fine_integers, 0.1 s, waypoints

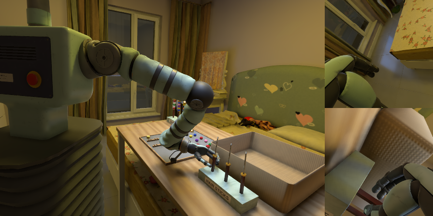R 119 -610 850, -75 -61 -24, 62 -78 7, 22, tips 12 22 104, 17 57 105, 3 55 106. L 447 399 1104, 0 0 -100, -100 0 0, 81, tips 13 10 103, 18 -89 104, 3 -90 105. Base. Camera -513 -500 1209, 96 15 -23, 17 -98 5
11922,-60954,85045,20694,6507,-15743,2164,1222,2177,10426,1727,5694,10545,310,5509,10552,44650,39904,110372,22202,-22200,-28,8060,1277,1034,10331,1779,-8904,10426,344,-8953,10525,0,0,0

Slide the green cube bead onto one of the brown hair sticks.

11938,-60949,85050,20695,6508,-15741,1979,1256,2262,10445,1724,5577,10517,360,5526,10550,44656,39896,110372,22204,-22204,-13,8060,1277,1034,10331,1779,-8904,10426,344,-8953,10525,9,28,14
